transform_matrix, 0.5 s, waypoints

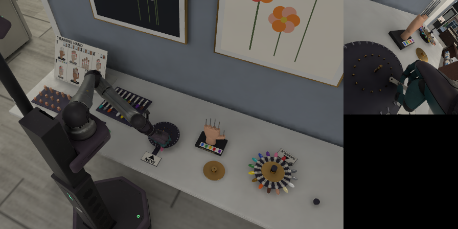R 348 -240 49, -4 -2 -100, 49 -87 0, 1, tips 18 35 106, 18 57 108, 6 45 63, -10 43 56, -22 42 50. Base. Camera -384 -880 1501, 50 39 -78, 57 -82 -4
matrix: 0.873 0.486 -0.042 0.348 0.486 -0.874 -0.022 -0.240 -0.048 -0.002 -0.999 0.049; gripper: 0.001; thumb: 0.018 0.035 0.106; index: 0.018 0.057 0.108; middle: 0.006 0.045 0.063; ring: -0.010 0.043 0.056; little: -0.022 0.042 0.050
base: 0.000 0.000 0.000

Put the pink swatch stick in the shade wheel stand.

matrix: 0.869 0.494 -0.032 0.346 0.494 -0.870 -0.012 -0.238 -0.034 -0.005 -0.999 0.043; gripper: 0.000; thumb: 0.019 0.040 0.104; index: 0.019 0.052 0.105; ring: -0.010 0.043 0.055; little: -0.022 0.042 0.051
